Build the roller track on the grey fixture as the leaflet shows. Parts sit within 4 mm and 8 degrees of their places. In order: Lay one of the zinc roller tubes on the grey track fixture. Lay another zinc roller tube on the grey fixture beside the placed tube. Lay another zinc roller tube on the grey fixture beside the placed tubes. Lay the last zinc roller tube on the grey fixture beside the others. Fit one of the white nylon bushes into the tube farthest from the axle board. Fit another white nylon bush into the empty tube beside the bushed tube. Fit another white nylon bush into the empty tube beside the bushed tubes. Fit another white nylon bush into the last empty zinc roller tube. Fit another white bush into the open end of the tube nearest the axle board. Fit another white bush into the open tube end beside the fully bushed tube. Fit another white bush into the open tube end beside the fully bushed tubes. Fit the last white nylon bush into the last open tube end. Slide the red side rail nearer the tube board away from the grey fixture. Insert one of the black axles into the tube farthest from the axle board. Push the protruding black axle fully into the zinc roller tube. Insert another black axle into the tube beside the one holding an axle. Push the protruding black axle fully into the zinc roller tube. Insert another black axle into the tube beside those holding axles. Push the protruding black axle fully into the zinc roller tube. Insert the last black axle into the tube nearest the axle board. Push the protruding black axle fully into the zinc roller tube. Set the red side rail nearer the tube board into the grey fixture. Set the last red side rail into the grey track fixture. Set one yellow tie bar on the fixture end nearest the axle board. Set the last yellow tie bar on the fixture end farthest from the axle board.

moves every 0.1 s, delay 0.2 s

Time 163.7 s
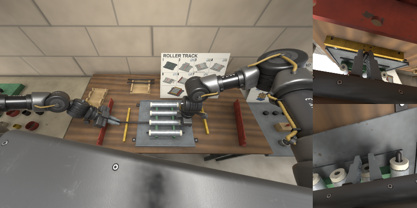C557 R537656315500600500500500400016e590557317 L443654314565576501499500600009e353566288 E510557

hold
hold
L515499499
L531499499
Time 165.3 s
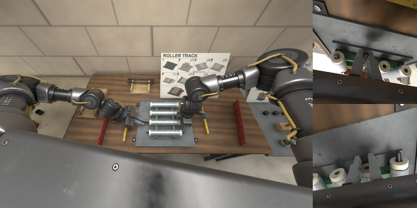C557 R537656315500600500500500400016e590557317 L480654314565576501499500600009e376580313 E510557

hold
hold
L500499499500500500513
hold
L500499500
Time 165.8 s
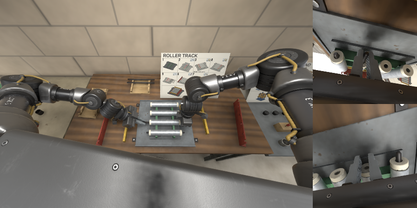C557 R537656315500600500500500400016e590557317 L481654314565576501499500600009e377580314 E510557

hold
L498500500
L487500500
L476500501
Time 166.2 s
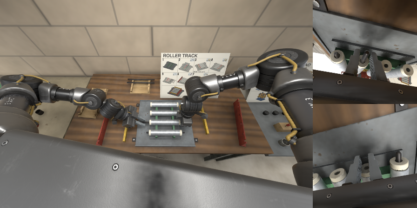C557 R537656315500600500500500400016e590557317 L481654314565576501499500600022e376580314 E510557

L475500504
L483500507
L498500509
R501500500 L511500508
